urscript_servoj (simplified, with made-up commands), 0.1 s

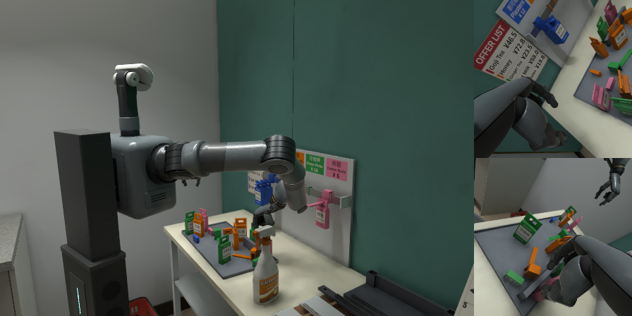R joints 70 87 -105 101 -36 42 78, 460 -244 133, 5 0 -100, 0 100 0, 15, tips 17 23 123, 25 66 124, 6 44 74, -13 40 66. L joints 13 73 -16 124 69 -58 -6, 542 279 232, 13 12 -98, -70 71 -1, 28, tips 17 -16 124, 26 -76 125, 6 -44 75, -13 -40 66. Torso joints 682. Base. Camera -526 -975 667, 74 65 -18, 66 -75 -2
right: servoj([1.2182, 1.5131, -1.8257, 1.7584, -0.6205, 0.7348, 1.3564])
right: rq_move(215)
right: set_thumb([0.017, 0.023, 0.123])
right: set_index([0.025, 0.066, 0.124])
right: set_middle([0.006, 0.044, 0.074])
right: set_ring([-0.013, 0.040, 0.066])
left: servoj([0.2219, 1.2819, -0.2733, 2.1606, 1.2042, -1.0142, -0.1122])
left: rq_move(181)
left: set_thumb([0.017, -0.016, 0.124])
left: set_index([0.026, -0.076, 0.125])
left: set_middle([0.006, -0.044, 0.075])
left: set_ring([-0.013, -0.040, 0.066])
set_torso([0.682])
set_base([0.000, 0.000, 0.0000])

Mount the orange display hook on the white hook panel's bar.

right: servoj([1.1991, 1.3999, -1.8426, 1.7291, -0.6425, 0.6982, 1.4037])
right: rq_move(209)
right: set_index([0.025, 0.069, 0.125])
right: set_middle([0.006, 0.043, 0.075])
right: set_ring([-0.013, 0.040, 0.067])
left: servoj([0.2219, 1.2820, -0.2732, 2.1623, 1.2035, -1.0147, -0.1106])
left: set_thumb([0.016, -0.016, 0.124])
left: set_index([0.027, -0.077, 0.125])
